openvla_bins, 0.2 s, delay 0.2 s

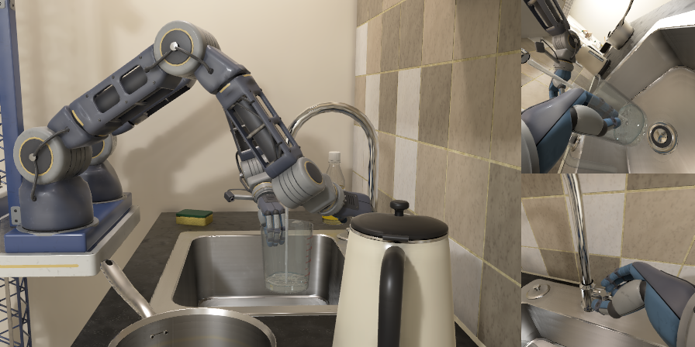R 194 93 1054, 12 51 85, 99 -9 -8, 25, tips 12 21 104, 18 58 105, 4 59 106, -10 59 102. L 25 160 1177, 10 99 -14, -28 16 95, 0, tips 14 -35 104, 18 -46 105, 5 -42 104, -11 -42 102. Camera 546, 0 -99 -16

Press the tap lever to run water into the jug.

128 128 128 128 128 128 32 128 128 128 128 128 128 128 127 127 128 128 128 128 128 128 128 128 128 0 128 128 128 128 128 128 128 128 128 128 128 128
